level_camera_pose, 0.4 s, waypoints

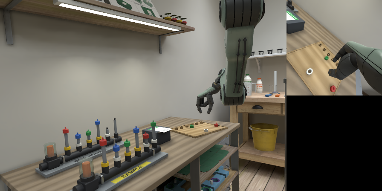R 384 254 1329, -4 100 1, -78 -4 62, 17, tips 19 31 149, 20 82 150, 8 52 90, -14 49 79. Base. Camera 378, -1 10 100, 100 6 0
R596563582496600501422496562017t500500500i500500500m500500500r500500500 B500500500

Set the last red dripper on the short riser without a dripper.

R616572591498600502428497570018r500500499
